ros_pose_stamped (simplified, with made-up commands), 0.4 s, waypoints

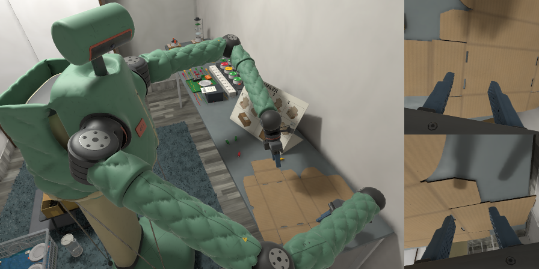R 839 -222 48, -55 -2 -83, 13 -99 -7, 50. L 704 59 129, 19 -25 -95, 3 -97 26, 50. Base. Camera 424 -737 989, -5 76 -65, 100 2 -5
right_pose: {position: {x: 0.8387, y: -0.2215, z: 0.0477}, orientation: {x: -0.954, y: -0.072, z: 0.290, w: 0.012}}
right_gripper: {position: 0.0497}
left_pose: {position: {x: 0.7042, y: 0.0590, z: 0.1291}, orientation: {x: 0.987, y: 0.030, z: 0.095, w: 0.129}}
left_gripper: {position: 0.0504}
base: {forward: 0.0000, left: 0.0000, turn_left: 0.000}

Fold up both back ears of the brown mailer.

right_pose: {position: {x: 0.8422, y: -0.2205, z: 0.0448}, orientation: {x: -0.955, y: -0.072, z: 0.287, w: 0.012}}
left_pose: {position: {x: 0.6912, y: 0.0666, z: 0.1237}, orientation: {x: 0.988, y: 0.071, z: -0.114, w: 0.079}}
base: {forward: 0.0001, left: -0.0003, turn_left: 0.000}
